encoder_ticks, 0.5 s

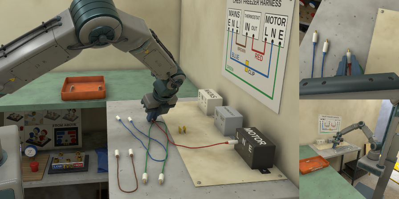R joints 28 57 47 91 -6 45 -89, 613 143 18, -5 55 -83, 100 10 0, 10. Torso joints 498. Camera 206 -810 444, 36 87 -33, 92 -39 0
2369,2691,2583,3086,1985,2558,1039,10,498

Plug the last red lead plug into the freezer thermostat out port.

2400,2590,2582,3156,2051,2478,1160,0,498
